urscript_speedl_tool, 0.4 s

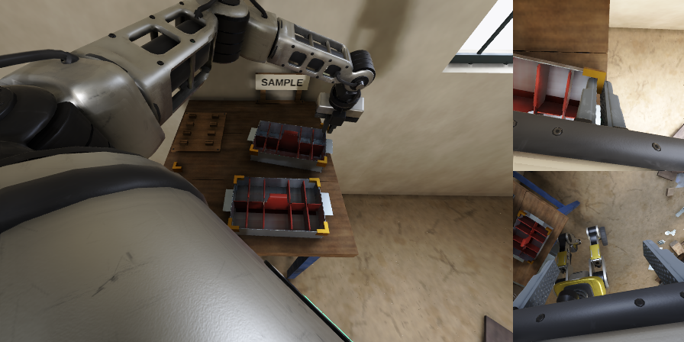R 354 6 7, 0 100 0, 74 0 -67, 110. L 223 399 457, 6 97 25, 98 -1 -22, 7. Base. Head 42 54. Camera 464, 0 81 59, 100 0 0

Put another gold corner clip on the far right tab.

speedl(in_tool([0.000, 0.000, 0.000, 0.00, 0.00, 0.00]), a=5) # right
rq_move(0) # right
speedl(in_tool([-0.012, -0.006, 0.022, 0.00, 0.00, 0.00]), a=5) # left
rq_move(255) # left
set_base([0.000, 0.000, 0.000])
set_head([0.00, 0.00])
